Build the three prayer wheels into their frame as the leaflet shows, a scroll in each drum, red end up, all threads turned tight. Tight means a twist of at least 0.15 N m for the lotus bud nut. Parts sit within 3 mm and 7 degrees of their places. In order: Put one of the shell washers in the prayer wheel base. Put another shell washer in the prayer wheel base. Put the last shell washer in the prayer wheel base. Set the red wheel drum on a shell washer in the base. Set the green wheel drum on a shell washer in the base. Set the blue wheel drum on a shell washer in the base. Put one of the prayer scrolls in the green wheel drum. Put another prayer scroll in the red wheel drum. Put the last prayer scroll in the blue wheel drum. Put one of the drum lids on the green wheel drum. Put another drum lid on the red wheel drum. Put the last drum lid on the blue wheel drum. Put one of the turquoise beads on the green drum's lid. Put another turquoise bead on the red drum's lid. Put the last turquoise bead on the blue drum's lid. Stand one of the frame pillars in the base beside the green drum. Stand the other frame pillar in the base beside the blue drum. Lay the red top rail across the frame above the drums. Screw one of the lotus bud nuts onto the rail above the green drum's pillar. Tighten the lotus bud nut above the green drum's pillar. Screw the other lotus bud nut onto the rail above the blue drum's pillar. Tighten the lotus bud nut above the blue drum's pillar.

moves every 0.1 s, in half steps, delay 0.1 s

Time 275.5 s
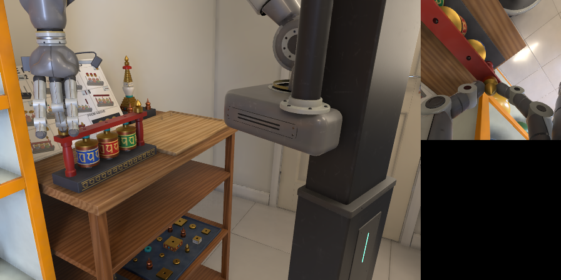C519 R412553434501600495513495401016t500478676i530614666m500518678r470615665e493435468

R501498498500598500500i500495503r500492505
R501498498499588502500r500494504
R501498498499572502500i500501499r500494503
R501498498500542500500r500494504
hold
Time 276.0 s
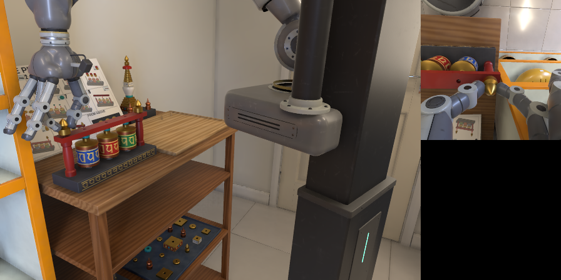C519 R412553434497600496446495416016t500479676i530603673m500518678r470605671e495432462

Rr500495503
Rr500499500
R500498500500498500500t500510497i500504497m500487495
R500498500500484500500t500503499i500502499m500496499r500502499
R500498500500468500500t500499500i500501500m500501500
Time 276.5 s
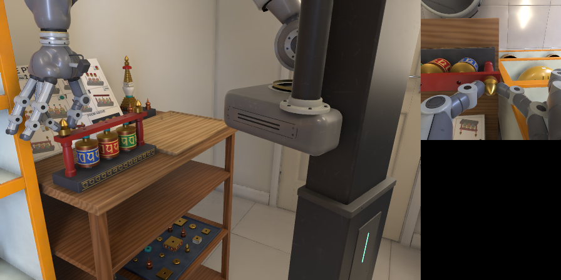C519 R412553434497600496448495415016t500478676i530602674m500518678r470602673e495432462

R500500500500450500500t500498500m500502500
R500500500500432500500t500497500m500503500
R500500500500418500500t500497500i500499500m500504500
R500500500500408500500t500497500i500504498r500504498
R502500501500402500500i500503498e487524535
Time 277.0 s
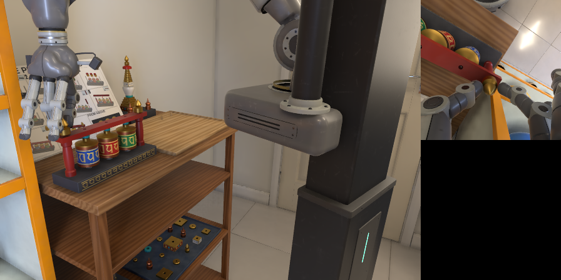C519 R412553434500600495514495401025t500474676i530602674m500522678r470604673e493435468

R500500500500400500500t500500499i500510494r500509494
R499500502500408500500i500513491m500501500r500507495
R500500500500420500500i500512491r500514489
R500502500500446500500i500509493r500514489
R500500500i500505496
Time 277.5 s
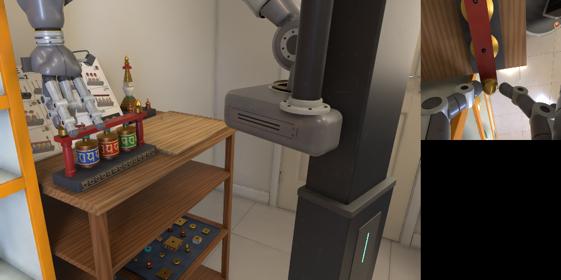C519 R412553434503600497580495440026t500474676i530616665m500524678r470616664e490440474

Rr500508493
R503500499501500498500i500505496
Ri500505495r500503497
R499500502i500505496m500499500
R499500502500502500500t500504501m500494500
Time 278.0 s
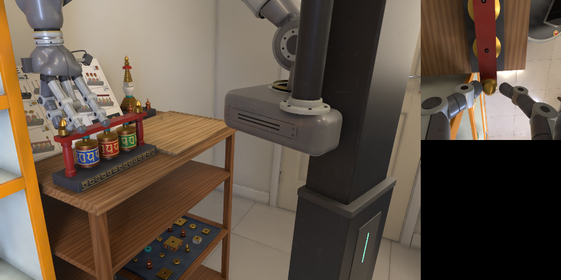C519 R413553434504600497581495441026t500474676i530621661m500524678r470622660e490440474

R500500500499506502500
R500500500499510502500t500504500m500494500
R500498500500512500500t500499500m500498500
R500500500500528500500t500505498i500498501m500492497r500502498
R500500500500554500500t500506498i500495504m500491496r500499500
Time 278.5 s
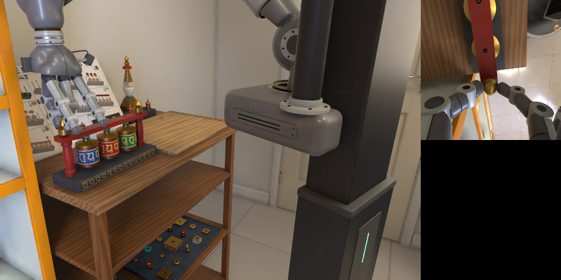C519 R412553434503600496572495430020t500476676i530624658m500519679r470621660e491439473

R500500500500576500500t500508498i500493506m500489496r500498502
R500500500500592500500i500493506m500489496r500497502
R500500500500598500500t500508498i500492506m500488496r500498502
R500500500500598500500t500509497i500492506m500487495r500498502
R500500500500598500500i500492505m500486495r500499501
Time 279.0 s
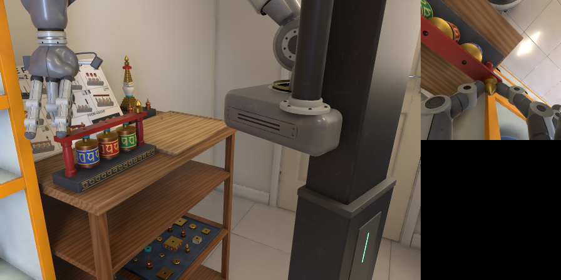C519 R412553434500600495494495400016t500478676i530613666m500518678r470614666e493434467

R500500500500588500500t500510496i500492505m500485494r500497502
R500500500500572500500t500511496i500492505m500484494r500497502
R500500500499542502500i500492505m500483493r500497502
R500500500499514502500t500511496i500492504r500496503
Rr500495503
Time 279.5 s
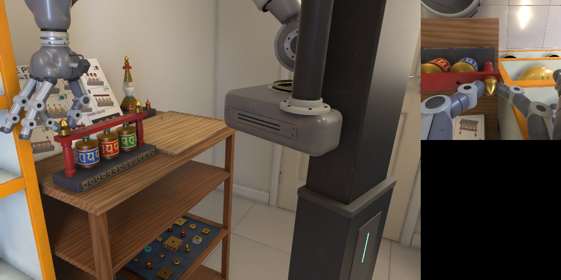C519 R412553434497600496443495418016t500478676i530601673m500517678r470610669e495432463

Ri500496502r500497502
R500498500500496500500t500509497i500497501m500487495r500499500
R500500500500484500500t500503499i500501500m500496499r500502499
R500500500500468500500t500499500i500502499m500501500r500503499
R500500500500450500500t500498500m500502500
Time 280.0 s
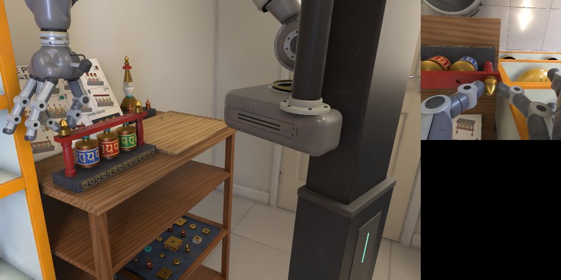C519 R412553434497600496455495411018t500477676i530599675m500519678r470609670e494432464

R500500500500434500500t500497500m500503500
R500500500500418500500t500497500m500503500
R500500500500406500500t500497500
R500500500500402500500t500499500i500506497m500503500r500505496
R500500500500400500500i500515491r500510493
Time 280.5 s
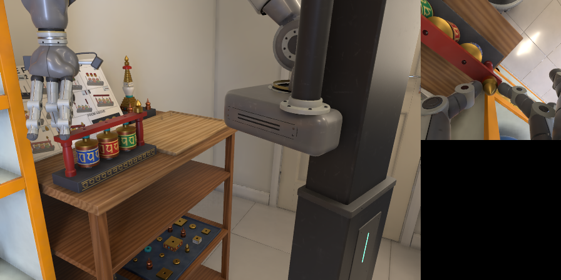C519 R412553434501600495533495406025t500474676i530601674m500522678r470607671e492436470

R500500500500408500500i500516490r500509494
R500500500500422500500i500516489r500515488
R500500500501448498500i500512491r500510492
R500500500500478500500i500508493r500508493
Rr500504496
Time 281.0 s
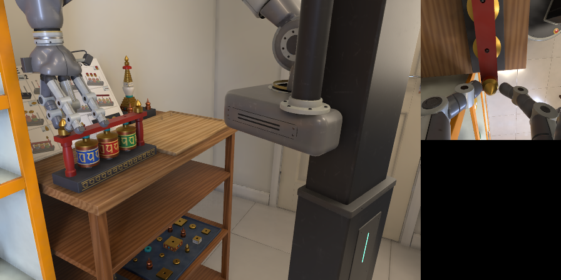C519 R412553434504600497581495441027t500474676i530623659m500524678r470623659e490440474

Ri500502498
Rt500501500m500499500
R500500500501502498500t500506500m500495500
R502500501501504498500
R500500500500508500500t500506500m500495500
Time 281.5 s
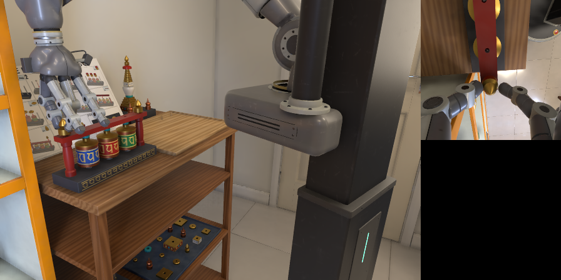C519 R412553434504600497580495440020t500477676i530622660m500521678r470620662e490440474

R503500499499512502500t500500499m500495500
R503500499500530500500t500503499m500496499
R503500499500556500500t500508497i500500499m500490496r500502498
R500500500500578500500t500513495i500496503m500484493r500498502
R502500501500590500500t500514495i500493506m500484493r500495504
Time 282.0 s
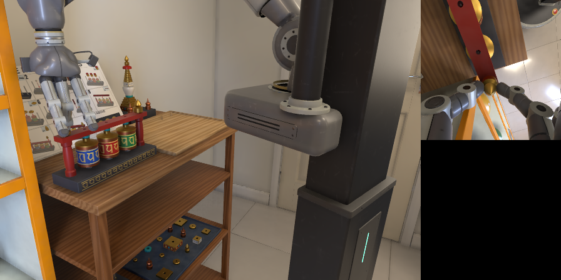C519 R412553434502600495549495413017t500478676i530618663m500518678r470618663e491437471

R502498501500596500500i500493505m500483493r500494505
R503498499500600500500i500495503r500493505
R503498499500598500500i500496503r500494504
R501498498500588500500i500493504
R501498498500574500500
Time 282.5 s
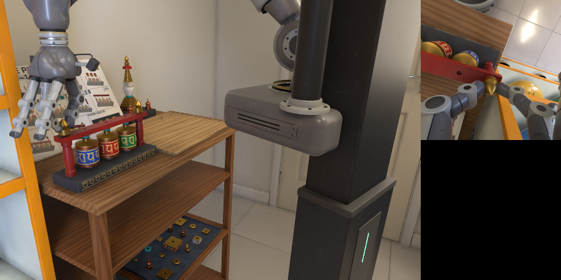C519 R412553434498600495460495408016t500478676i530609669m500518678r470606672e494433464

R501498498500542500500i500496502r500502498
R501498498500512500500i500495502
Ri500495503
Ri500494503
R501498498500496500500t500509497m500487495r500505497
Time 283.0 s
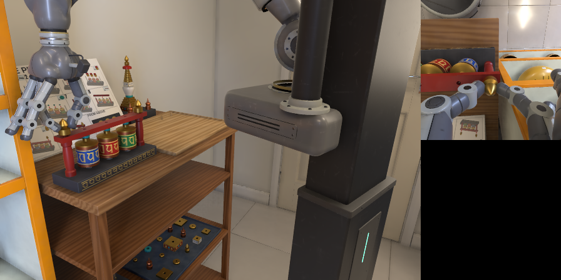C519 R412553434497600496444495418016t500478676i530600674m500518678r470602674e495432462

R501498498500484500500t500503499i500501499m500496499r500502499
R501498498500468500500t500499500i500504498m500501500r500501500
R500498500500450500500t500498500m500502500
R500500500500434500500t500497500i500502499m500503500
R500500500500418500500t500497500m500503500r500499501
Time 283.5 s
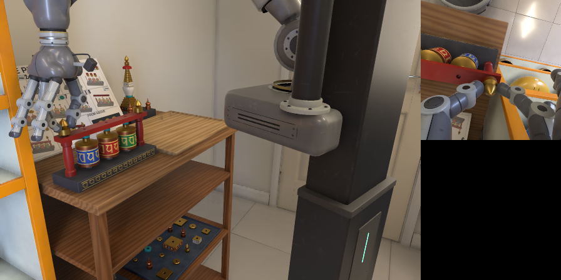C519 R412553434499600495471495405020t500476676i530602673m500520678r470602674e494433464

R500500500500406500500i500504497m500504500r500503498
R501500503500400500500
R499500502500400500500i500512493r500512492
R500500500500410500500i500515490r500513491
R500500500500422500500i500514490r500515488
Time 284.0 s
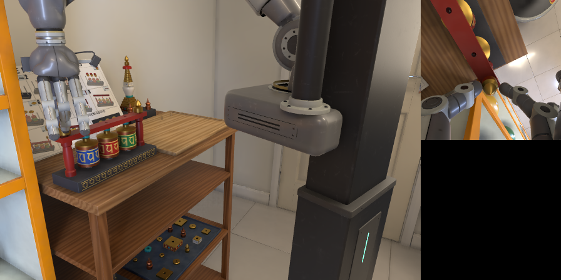C519 R412553434503600496564495423027t500473676i530613666m500524678r470612667e491438472

R501500498500446500500i500510492r500511491
R500500500500478500500i500507494r500508493
Rr500505496
hold
Rt500502500m500499500
Rt500506500m500495500
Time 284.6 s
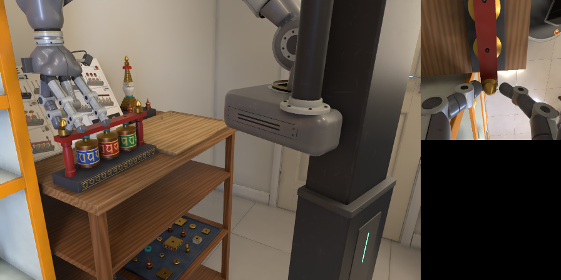C519 R412553434504600497580495441027t500474676i530624657m500524678r470625657e490439473

R500500500500504500500
R500500500500508500500t500506500m500495500
R503500499500512500500t500500499m500495500e499502504
R503500499500530500500t500503499m500496499
R502500501500556500500t500507498i500496503m500492497r500498502
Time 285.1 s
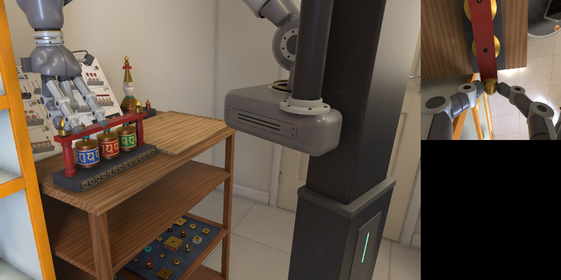C519 R412553434503600496572495430019t500477676i530624657m500519679r470624657e491439474

R500500500500576500500t500508498i500494505r500496503
R500500500500590500500t500508498i500493506m500491497r500494505
R501500498500598500500t500508497i500494505m500490496r500494505
R501500498500600500500t500509497i500492506m500489496r500492506
R501500498499598502500i500492506m500487495r500492506
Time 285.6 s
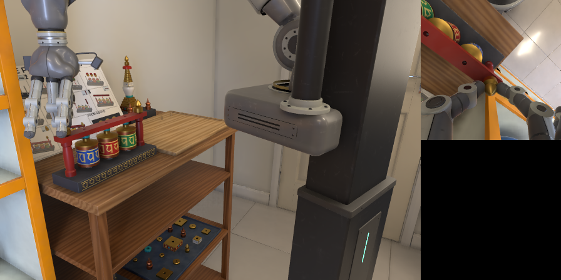C519 R412553434500600496494496400017t500478676i530615664m500518678r470617664e493434467

R500500500499588502500t500510497i500492505m500486495r500493505
R500500500500572500500t500511496i500492505m500485494r500493504
R500500500500542500500t500512496i500493504m500484494r500494504
Ri500492505m500483493r500493504
Rt500513495i500492504r500492504
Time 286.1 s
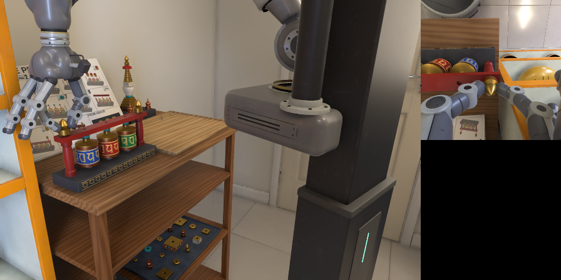C519 R412553434497600496443495418016t500479676i530604672m500518678r470606671e495432463

hold
R500500500500498500500t500509497i500497501m500487495r500497502
R500500500500484500500t500503499i500502499m500495498r500503499
R500500500500468500500t500499500i500504498m500501500r500504498
R500500500500450500500t500498500m500502500r500503498
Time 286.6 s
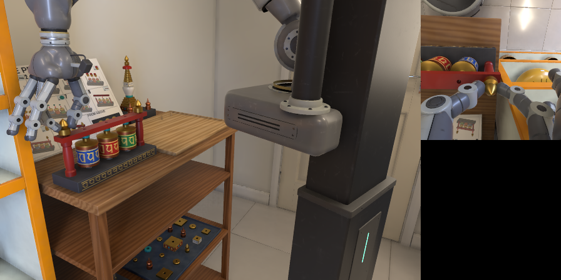C519 R412553434497600496454495411018t500478676i530600674m500519678r470603673e494432464

R500500500498434499500t500497500m500503500
R498500499500418500500t500496500m500504500
R497500501500406500500
R500500500500402500500i500506497r500505497
R502500501500400500500i500511494r500510494
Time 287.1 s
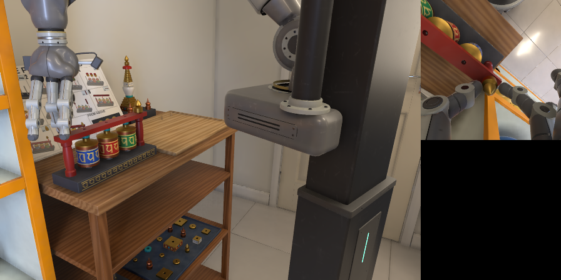C519 R412553434501600495532495406027t500474676i530603672m500524678r470605671e492436471

R500500500500408500500i500515491r500514491
R500500500500422500500i500515489r500513490
R500500500500446500500i500511491r500510492
R500500500500478500500
Ri500503497
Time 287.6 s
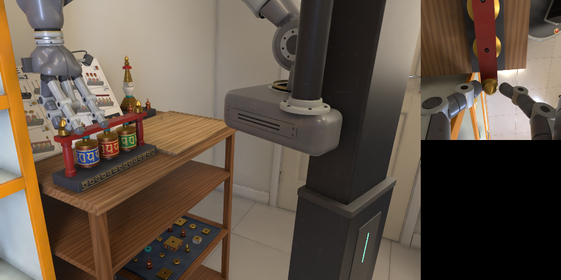C519 R412553434504600497581495441027t500473676i530618663m500524678r470621661e490440474

Ri500506494r500504497
Rt500502500m500499500
R502500501500502500500t500506500m500495500
R500500500500504500500
R500500500500508500500t500506500m500494500
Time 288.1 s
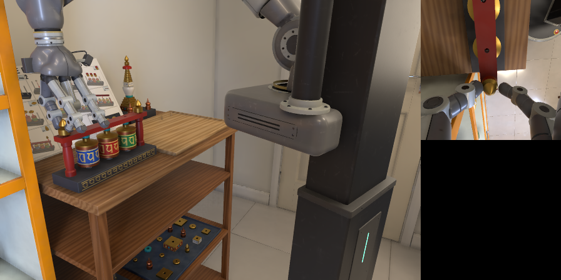C519 R412553434504600497580495440021t500476676i530619662m500521678r470624657e490440474

R501500498500512500500t500500499m500494500
R503500499500530500500t500504498m500496498
R502500501500556500500t500509497i500503497m500490496r500495504
R500500500500576500500t500514495i500499501m500485493r500493506
R500498500500590500500i500495504m500484493r500492506
